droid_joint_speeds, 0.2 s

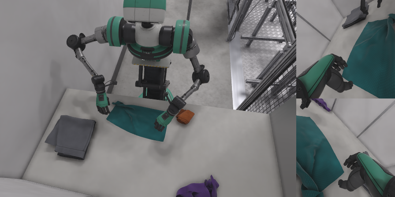R joints 41 77 -57 128 45 -51 44, 426 -230 937, 2 1 -100, 96 27 2, 49, tips 15 15 124, 21 78 125, 4 79 125, -13 79 122, -28 81 109. L joints 20 32 -17 111 49 -78 -18, 474 154 933, 2 0 -100, -69 72 -2, 48, tips 15 -15 125, 21 -78 125, 4 -79 125, -13 -79 122, -27 -80 109. Torso joints 324. Base. Camera 855 219 1950, -47 -16 -87, -20 98 -8

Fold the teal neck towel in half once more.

[0.10, -0.22, -0.05, -0.39, 0.48, 0.17, -0.84, 0.49, 0.000, 0.000, 0.000, 0.000, 0.000, 0.000, 0.000, 0.000, 0.000, 0.000, 0.000, 0.000, 0.000, 0.000, 0.000, 0.37, -0.18, -0.16, -0.58, 0.06, 0.00, -0.19, 0.50, 0.000, 0.000, 0.000, 0.000, 0.000, 0.000, 0.000, 0.000, 0.000, 0.000, 0.000, 0.000, 0.000, 0.000, 0.000, 0.000, 0.000, 0.000, 0.00]
